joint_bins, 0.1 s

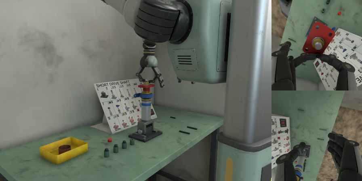R joints 133 53 -133 120 -72 17 -61, 456 -308 280, 0 0 -100, -85 -53 0, 63, tips 0 -41 144, 23 40 146, 0 40 146, -23 39 147. L joints 118 3 -112 100 -66 22 48, 474 -36 280, 3 1 -100, 74 67 3, 9, tips 0 17 129, 23 -78 145, 0 -10 129, -23 -77 146. Torso joints 750. Base. Camera -437 635 423, 83 -54 -16, -55 -84 0

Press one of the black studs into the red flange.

128 128 128 128 128 128 128 129 128 128 128 128 128 128 128 128 128 128 128 128 128 128 128 128 128 128 128 0 128 128 128 128 128 128 128 128 128 128 128 128 128 128 128 128
